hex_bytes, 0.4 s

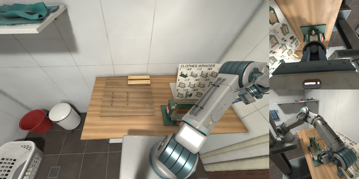R 582 590 370, -60 80 -1, 1 -1 -100, 27. Base. Camera 1566, 0 78 62, 100 0 0

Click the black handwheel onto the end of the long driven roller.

A907F4B518087F6801FFF800800800
